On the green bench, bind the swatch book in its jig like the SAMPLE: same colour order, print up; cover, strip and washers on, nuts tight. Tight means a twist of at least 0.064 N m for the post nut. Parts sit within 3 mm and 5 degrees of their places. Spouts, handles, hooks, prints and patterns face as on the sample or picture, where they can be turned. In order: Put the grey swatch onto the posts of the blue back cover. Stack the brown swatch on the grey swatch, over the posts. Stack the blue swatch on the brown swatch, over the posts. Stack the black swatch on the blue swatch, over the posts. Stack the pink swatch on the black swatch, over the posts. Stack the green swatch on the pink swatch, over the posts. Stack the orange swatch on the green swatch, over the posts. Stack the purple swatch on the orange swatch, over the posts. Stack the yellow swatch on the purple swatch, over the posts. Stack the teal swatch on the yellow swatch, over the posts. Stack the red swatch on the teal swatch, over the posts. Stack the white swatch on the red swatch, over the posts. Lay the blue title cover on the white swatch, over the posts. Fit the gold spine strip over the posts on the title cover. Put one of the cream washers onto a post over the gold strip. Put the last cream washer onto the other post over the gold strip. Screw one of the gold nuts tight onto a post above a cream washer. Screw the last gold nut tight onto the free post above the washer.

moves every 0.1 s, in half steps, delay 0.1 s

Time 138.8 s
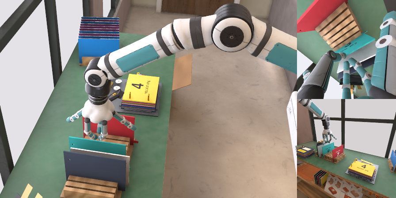C538 R471724487499600502488502401012t500486646i613464629m508511647r492512647l390464632e561612471

R502502499497502499500
hold
hold
hold
hold
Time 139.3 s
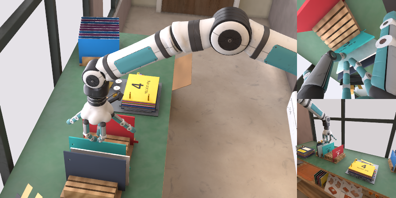C538 R471725486500600501486501401012t500486646i613464629m508511647r492512647l390464632e560614471

hold
R502498505
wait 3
R503500501
R501502502
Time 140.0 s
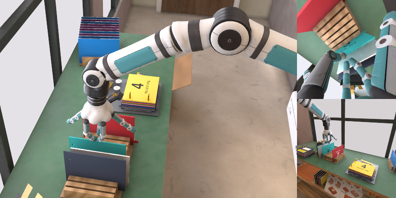C538 R471725486500600501486501401012t500486646i613464629m508511647r492512647l390464632e560614471

R497506503
R495510504498500501500
R499514503
R503520501
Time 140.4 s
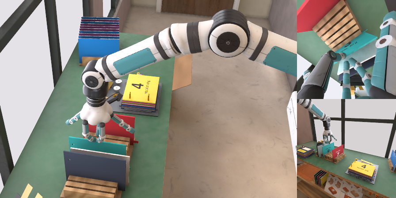C538 R470727487500600500486500401012t500486646i613464629m508511647r492512647l390464632e559617472

R503520501
R503518501
R503514501
R503510501
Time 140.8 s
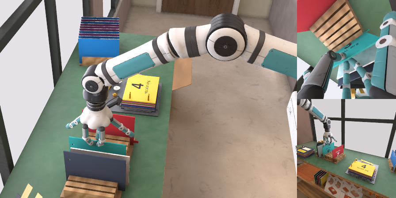C538 R469732487500600500486500401012t500486646i613464629m508511647r492512647l390464632e558620472

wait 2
R503498501
hold
Rt500501500m499499500r501498500l497499497
Rt500505500m497496500r503496500
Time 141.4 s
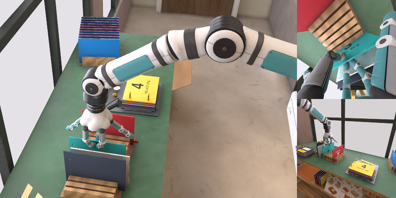C538 R469733487499600500486500401012t500486646i613464629m508511647r492512647l390464632e558621472

Rr503495500
Rt500505500m497496499r504495499
Rt500500499m495494501r505494501
Rt500505497m496495497r504495496
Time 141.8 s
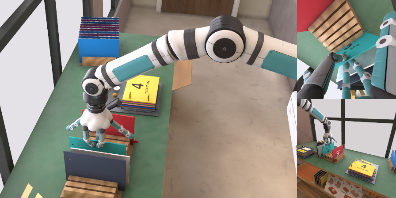C538 R469733487499600500486500401005t500490647i613464629m507509647r493508648l390464632e558621472

Rt500514491i497500503m491489491r509489490l500500499
Rt500523484i494501505m487484483r513483482l503501502
R503494501t500523483i493502506m486483483r514482483l505502504
R503486501t500522484i494502505m486482484l504502503
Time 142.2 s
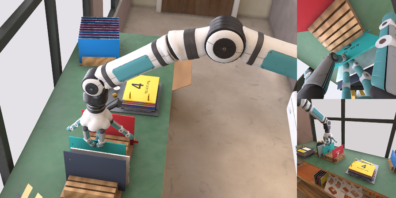C538 R469734487500600500486500401002t500491646i610464632m506507647r494507647l393465635e558621472

R503474501i494502505l502501502
R503456501t500521485i494502505l501500500
R505440502i494502504
R512422501i497501502l501500500
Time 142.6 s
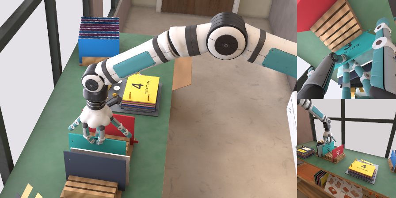C538 R469729487499600500486500401001t500492645i603466638m506507647r494507647l400468640e559617472

R522410499i498501501l505502503
R533402496i497501502l507502504
R544400496
R553402496i496501502l504501502
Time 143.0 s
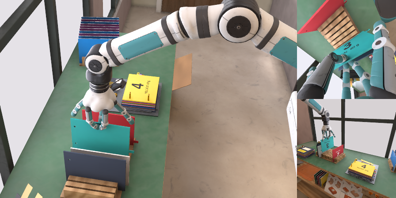C538 R473710486499600500486500401001t500492645i599468641m506507647r494507647l404469642e565603471

R559408500503498501500t500522485i498501501l503501502
R554420517510488507500
R545436541515478513500i497501501l502501501
R538458560518474516500
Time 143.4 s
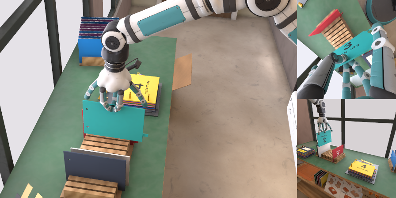C538 R485691487496600503490503401001t500492645i595469643m506507647r494507647l408470645e578584469

R534478570521474517500i497501502
R530496576522474519500i496501502
R527506580522474519500
R526514583522476519500i499500500l501500500
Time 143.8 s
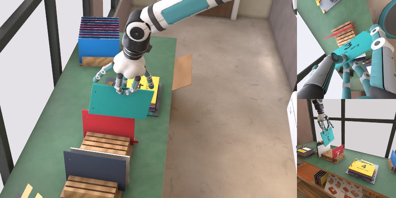C538 R491686502481597515508517402001t500492645i592470644m506507647r494507647l410471645e589574470

R525522585522476519500i499500500
R526528587520474520500
R526532587522474521500
R526534587522476521500
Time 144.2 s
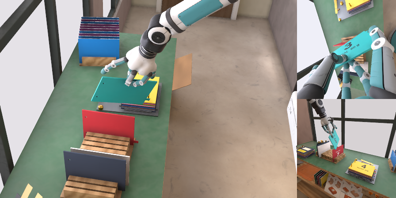C538 R496690520464590525523534409001t500492645i589471645m506507647r494507647l411471645e594572476

R526538587522476521500
R524540588522476521500
R525540585522476521500
R528540586522476521500
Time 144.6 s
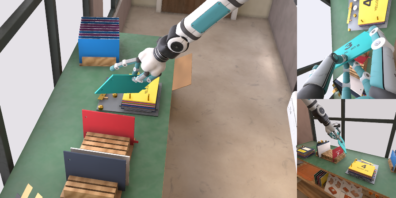C538 R500699539446578530532553421001t500492645i589471645m506507647r494507647l411471645e594575485

R528542586523476522500
R528542582523478522500
R529544579523478522500
R530544576523478522500
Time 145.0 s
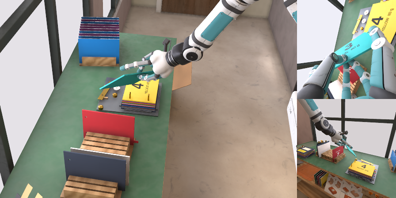C538 R505708557429564531536570438001t500492646i589471645m506507647r494507647l411471645e593584500

R529544575526480523500
R529544570526480523500t500522484m486483485r514482485
R529546566526480523500
R531544565526482523500
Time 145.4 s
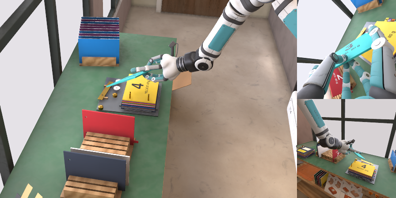C538 R511718574415545528532585458001t500492646i589471645m506507647r494507647l411471645e594600518

R531544560526482523500
R530544557527482525500
R530544552527482525500
R530542548526482523500
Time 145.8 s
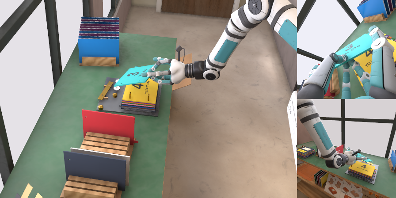C538 R517728587406525522520596480001t500492646i589471645m506507647r494507647l411471645e600622532

R527540541523484522500
R522534530520488520500
R515526519518490516500
R512516512514494511500
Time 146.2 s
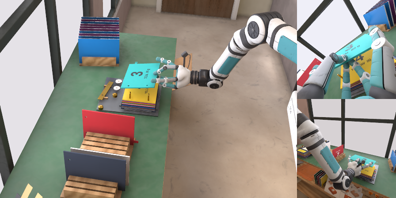C538 R522737596401506513506600498002t500492646i589471645m506507647r494507647l411471645e606647538

R509510505508496507500
hold
R502500499501500502500
hold
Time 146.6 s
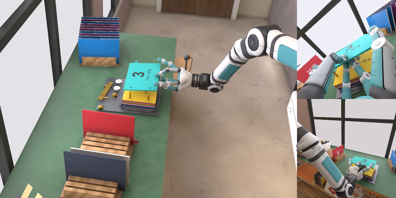C538 R524740598400500509500600505002t500492646i589471645m506507647r494507647l411471645e609656538

hold
hold
hold
R500496496t500523483m487483486r514483485
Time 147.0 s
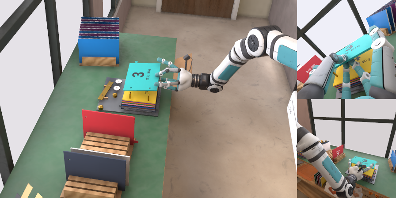C538 R524740598400500509500600505002t500492646i589471645m506507647r494507647l411471645e609657538

R501494493
hold
R501496497
hold
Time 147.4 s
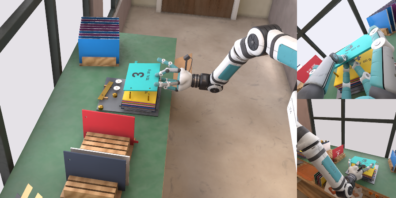C538 R523739598400500509500600505002t500492646i589471645m506507647r494507647l411471645e608656538

hold
R500510500500500509500
R498522501500500515500
R499528498501500513500
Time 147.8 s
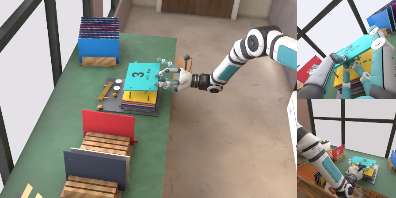C538 R523740598400497509498600505002t500492646i589471645m506507647r494507647l411471645e609659538

R499522498
R501518497
R501512497
R501508497
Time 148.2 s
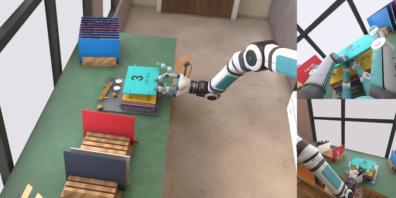C538 R523746598401492509492600506002t500492646i589471645m506507647r494507647l411471645e609671535

R501508497
R502506499499502498500
R502504499501502497500
R501502497504500498500
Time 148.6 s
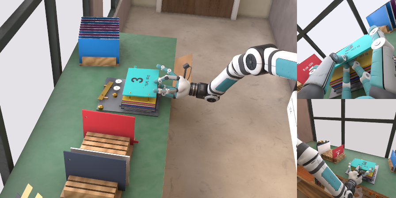C538 R523748598401493509493600505002t500492646i589471645m506507647r494507647l411471645e610672534

R503502497
hold
Rt500523482r514484486
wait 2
R503500497500500500500t500513492m493491494r507492494
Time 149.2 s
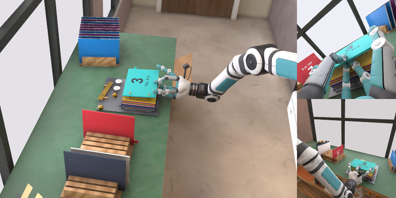C538 R523749598401494509494600507001t500492646i589471645m506507647r494507647l411471645e610673534

R507502497t500500501m500499500r500499500
R514506496t500499500m500501500r500501500
R522508495m501500499r500501499
R533504485501502497500t500501498m501501499
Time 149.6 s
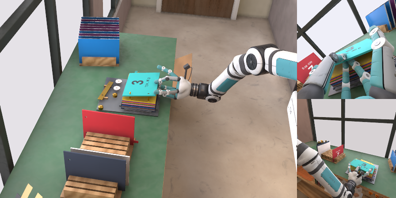C538 R524750598401494509494600506005t500488647i589471645m506508647r493507647l411471645e610673535

R538496477498502495500r500501499
R519480469491506489500t500498499i503499499m502503499r498503500l497499499
R494468463484510483500t500497500i512496493m501503500r499504500l488496493
R478460460477514478500t500497501i516495491m501502500l484495491
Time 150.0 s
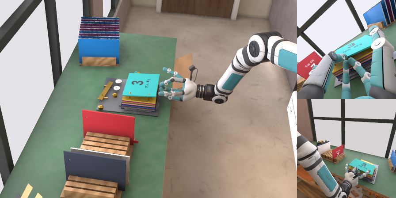C538 R529748593401501513501600502008t500489645i591470644m508510646r492509646l409470644e611662538

R464458455470518472500i515495490l483495488
R456456452466520467500i512496491l488496491
R449454444462524464500i505499496l496499496
R442454438459530463500l496499497
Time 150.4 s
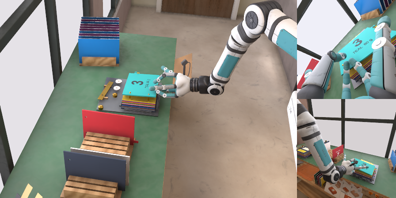C538 R521740584407526524521595477012t500486647i607465635m508511646r492512647l392465634e601634535

R437454432459532462500i504499497l496499496
R435456428459534462500i504499496
R436456426459538463500
R437460423462538464500
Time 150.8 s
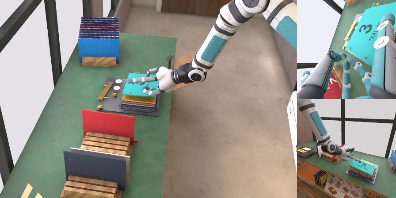C538 R508732570426559532534574443012t500486647i610464632m508511646r492512647l388464630e588607518

R446468432469534470500
R458476446476528476500i502499498
R467480451480522480500
R464480450478524481500
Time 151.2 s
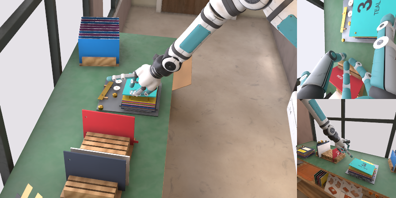C538 R497726556448579532530552420012t500486647i610465632m508511646r492512647l388464629e581597501

R453478435474532477500i504499496
R444476420469538470500
R443480416466540469500
R449486420465540472500
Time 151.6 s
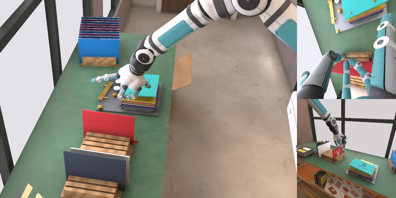C538 R486722541471593524516530406012t500486647i610465632m508511646r492512647l387464629e575597492

R459494433469536475500
R468502449472530477500
R479512463477522484500
R487518475484518488500i504498496
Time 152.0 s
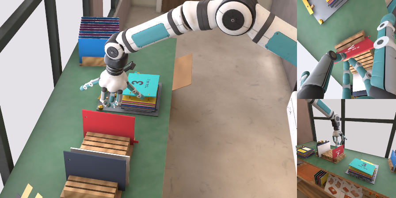C538 R478722527493599508494507400012t500486647i610465632m508511646r492512647l387464629e567609488

R493516484489512490500
R498510490493508494500i503499497
R500504496497504497500i501500499
hold
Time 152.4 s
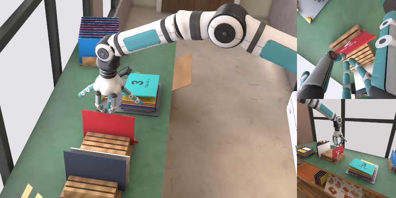C538 R476725523500600501486501401012t500486647i613463629m508511646r492512647l387464629e563619489

R503498501
hold
Ri502499498
hold
R501498502
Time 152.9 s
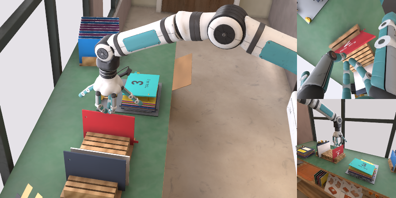C538 R476725523500600500486500401012t500486647i612464630m508511646r492512647l387464629e563620489

R502498504
hold
hold
R504502498
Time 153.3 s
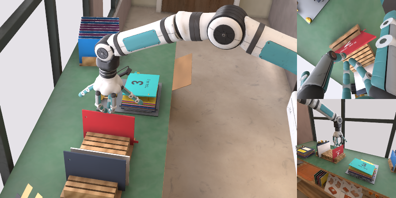C538 R476725524500600500486500401012t500486647i613463629m508511646r492512647l387464629e563621489

R502512499
R501524502498500501500
R501528502
R503526501
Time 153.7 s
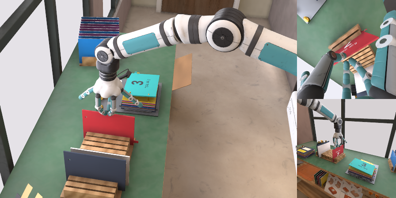C538 R476729524500600500486500401012t500486647i613463629m508511646r492512647l387464629e562623489

R502518499
R504514498
hold
hold
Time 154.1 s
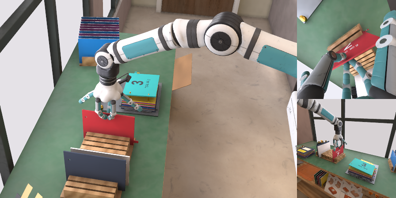C538 R476733524500600499486499401012t500486647i613463629m508511646r492512647l387464629e562626490

R503498501
hold
Rt500502500m499499500r501499500
Rt500505500m497496500r503496500
Rt500505500
Rt500505500m497496500r503496500
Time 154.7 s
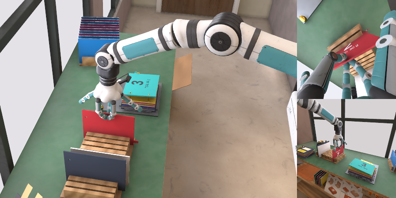C538 R476734524500600500486500401008t500489647i613463629m507510647r493510647l387464629e562626490

Rt500500499m499499499r504495500
Rt500505497i499500501m496496497r504495497l501500501
Rt500515490i497501503m491489491r508489490l504501504
Rt500523484i494502506m487483486r512484485l506502505
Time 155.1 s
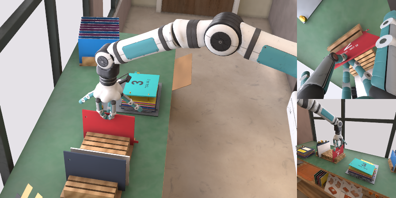C538 R476734524500600500486499401004t500490647i613463629m507508647r494508648l388464630e562626490

R503496501t500523483i492503507m486483485r513483484l506502505
R502486499t500522484i493502506l506502505
R502472499i494502505r513483486l506502505
R504454500i494502504l506502504
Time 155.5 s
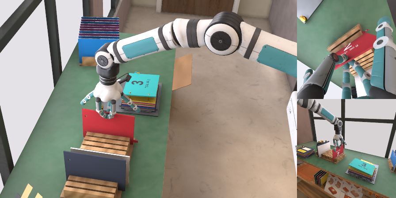C538 R476732524500600499486499401002t500492646i605466636m506507646r494507646l395466636e562626490

R506436499l506502504
R513418499i497501502l507502504
R523404496i495502503l507502504
R535398495i495502503m487482485l507502504
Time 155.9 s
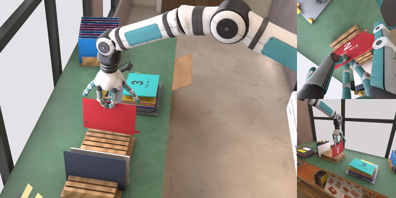C538 R477718524499600500486500401002t500492646i600468640m506507646r494507646l403468641e564616489

R548398494l506502503
R555406495503498501500i496501502r512484486
R557420501504494505500
R550450515510486508500i497501502l502501501
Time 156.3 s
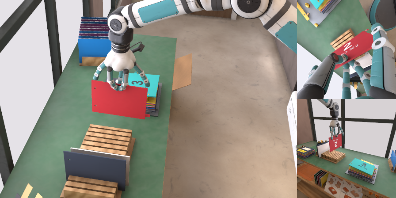C538 R487697522498600501487501401002t500492646i594470643m506507646r494507646l409471644e573596486

R541478528519480513500
R532498538523476518500
R529508546523476518500
R527518551523476518500
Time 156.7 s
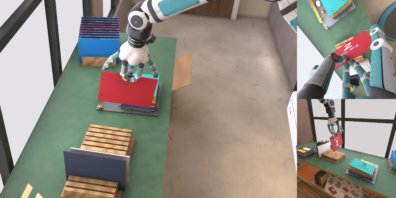C538 R495693529486598514501514401002t500492646i592470645m506507646r494507646l411471645e584582484

R525522555523476518500i501500499r512484487
R524524557524476520500
R524528557524476520500
R524530557523476518500i498500501
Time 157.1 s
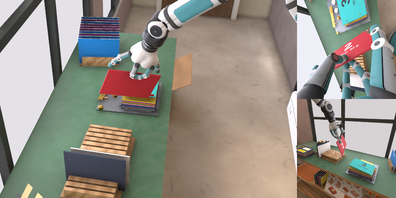C538 R500699542469591526516532407002t500492646i592470644m506507646r494507646l411471645e589579486

R522530558523478518500
R522532558524478520500
R522532558524476520500
R522530558524476520500
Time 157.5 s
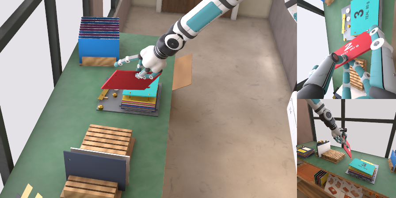C538 R503706555452580535526551418002t500492646i590470645m506507646r494507646l411471645e591580492

R522532558524476520500
R523532556524476520500
R522532554524476520500m486482484r512485487
R522532554524476520500
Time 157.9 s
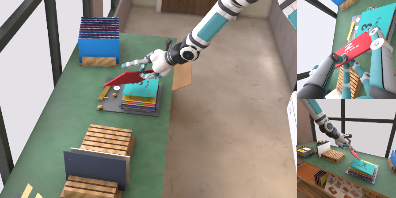C538 R507713567434566537531568434002t500492646i590470645m506507646r494507646l411471645e591587503

R523532551524478520500
R524532548523478522500
R524532548525478522500
R525534546525478522500
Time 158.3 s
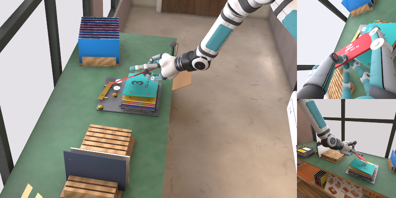C538 R511720578420548534530583453002t500492646i590470645m506507646r494507646l411471645e593599516

R526532543525478522500
R526532543525480522500
R525532541525480522500t499522484r511486488
R525534537527480521500
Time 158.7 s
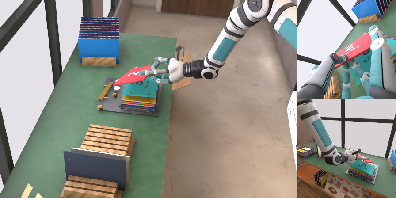C538 R516727588408529528522594474002t500492646i590470645m506507646r494507646l411471645e598616529

R526534534527480521500
R525532531525482522500
R522530525522484521500
R517526519520486515500
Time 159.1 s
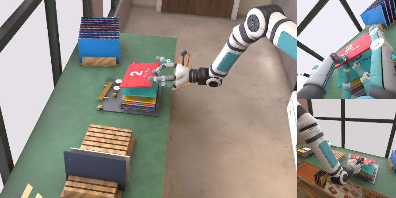C538 R521735596402510517510599495002t500492646i590470645m506507646r494507646l411471645e604638537

R512520512516488512500
R510514507511492510500
R507510501508494507500
hold
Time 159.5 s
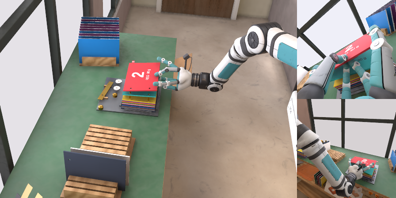C538 R523739598400501510501600506002t500492646i590470645m506507646r494507646l411471645e608654538

hold
hold
Rt499522483m486481483r511486489
hold
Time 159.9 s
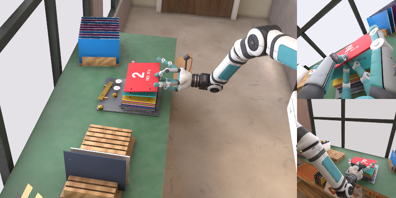C538 R523739598400500509500600507002t500492646i590470645m506507646r494507646l411471645e609656538

R501496497
hold
Rt499522484r511487490
R501496497
hold
